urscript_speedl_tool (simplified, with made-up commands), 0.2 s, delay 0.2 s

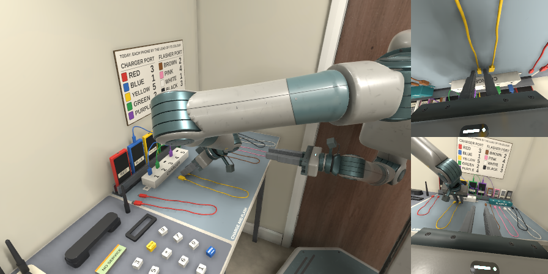R 238 456 735, -86 10 50, 50 -1 87, 26. L -85 551 767, -62 71 34, -48 0 -88, 23. Base. Camera 569, -1 46 89, 100 1 0

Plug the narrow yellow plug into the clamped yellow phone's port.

right: speedl(in_tool([0.000, 0.000, 0.000, 0.00, 0.00, 0.00]), a=5)
right: rq_move(204)
left: speedl(in_tool([-0.003, -0.002, -0.004, 0.00, 0.00, 0.00]), a=5)
left: rq_move(255)
set_base([0.000, 0.000, 0.00])
